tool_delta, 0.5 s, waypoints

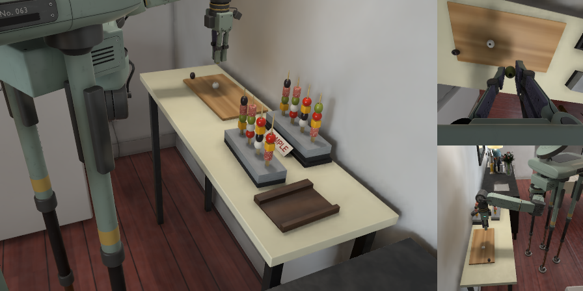R 12 433 1281, 0 100 1, 56 0 -83, 20. Base. Camera 598, 2 53 85, 100 -4 0

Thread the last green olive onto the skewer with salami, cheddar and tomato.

R468593432500499499501 B500500500
